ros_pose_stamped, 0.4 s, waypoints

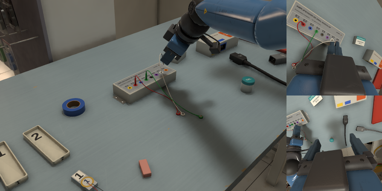R 586 -124 285, 0 0 -100, 0 -100 0, 94. L 605 107 95, 58 -1 -81, 39 -87 29, 4. Camera 21 612 486, 67 -48 -56, -58 -81 0
right_pose: {position: {x: 0.5857, y: -0.1241, z: 0.2848}, orientation: {x: 1.000, y: 0.000, z: 0.000, w: 0.000}}
right_gripper: {position: 0.0940}
left_pose: {position: {x: 0.6050, y: 0.1068, z: 0.0954}, orientation: {x: 0.921, y: 0.240, z: 0.296, w: 0.081}}
left_gripper: {position: 0.0037}

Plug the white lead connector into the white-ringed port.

right_pose: {position: {x: 0.5856, y: -0.1241, z: 0.2847}, orientation: {x: 1.000, y: 0.000, z: 0.000, w: 0.000}}
left_pose: {position: {x: 0.6152, y: 0.1044, z: 0.0824}, orientation: {x: 0.956, y: 0.070, z: 0.284, w: -0.012}}
left_gripper: {position: 0.0003}
